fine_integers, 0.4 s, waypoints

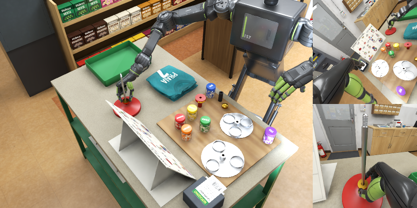R 624 -431 883, 43 37 -82, 70 -71 5, 17, tips 15 24 124, 15 66 125, 7 45 63, -10 43 56, -22 42 51. L 466 270 1202, -1 0 -100, -77 64 1, 96, tips 15 12 123, 21 -106 124, 4 -106 125, -13 -107 122, -28 -104 102. Base. Camera 1315 395 1955, -51 -46 -73, -62 78 -6
62429,-43129,88304,-26188,-11029,-8398,1677,1484,2358,12409,1481,6602,12526,690,4467,6260,-1042,4300,5564,-2194,4164,5104,46599,27029,120191,13286,-28422,-70,9600,1505,1199,12309,2109,-10565,12424,400,-10618,12530,-1253,-10692,12154,-2813,-10436,10222,0,0,0

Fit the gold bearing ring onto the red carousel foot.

62418,-43174,86600,-26211,-11013,-8415,227,1484,2751,12309,1482,6196,12426,691,4469,6252,-1019,4251,5575,-2132,4096,5118,46595,27017,120195,13284,-28420,-61,9600,1505,1199,12309,2109,-10564,12424,400,-10618,12530,-1253,-10692,12153,-2813,-10436,10223,11,9,1
